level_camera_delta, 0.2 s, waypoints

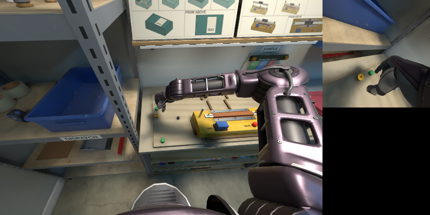R -5 430 378, 0 100 -1, -58 1 82, 23, tips 13 15 105, 13 65 105, 5 36 62, -8 33 55, -18 33 49. Base. Camera 542, 0 75 66, 100 0 0

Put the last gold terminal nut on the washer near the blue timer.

R476523506500501500501t500500500i500500500m500500500r500500500l500500499 B500500500
